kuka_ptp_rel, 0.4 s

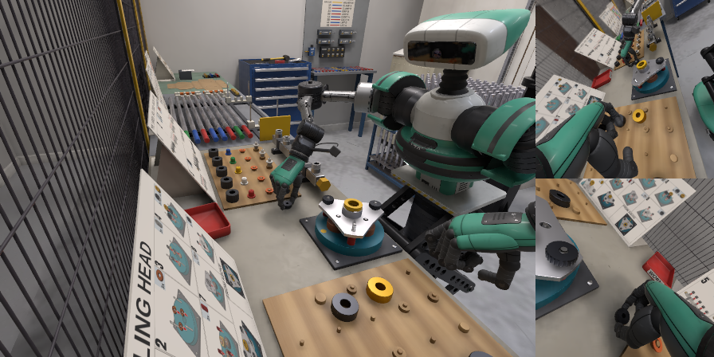R joints 99 46 -95 115 57 -60 53, 516 -56 8, -1 1 -100, 90 43 0, 13, tips 15 28 124, 15 68 125, 6 45 62, -10 43 56, -22 41 51. L joints 59 101 -39 106 129 -74 -53, 416 389 143, 0 0 -100, -50 86 0, 23, tips 16 -20 106, 17 -73 107, 6 -44 74, -10 -40 67, -22 -39 60. Torso joints 191. Base. Camera 805 591 480, -29 -83 -48, -95 32 1

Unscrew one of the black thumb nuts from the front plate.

R: GRIP(26.7)
R: SET_thumb({thumb_x -0.4, thumb_y -10.7, thumb_z 0.1})
R: SET_index({index_x -0.1, index_y 8.1, index_z 0.0})
R: SET_middle({middle_x 0.0, middle_y -1.0, middle_z 5.6})
R: SET_ring({ring_x 0.1, ring_y -2.2, ring_z 4.7})
R: SET_little({little_x 0.2, little_y -1.5, little_z 3.0})
L: PTP_REL {A1 -0.01, A2 -0.03, A3 0.04, A4 0.01, A5 -0.04, A6 -0.02, A7 0.05}
L: GRIP(23.5)
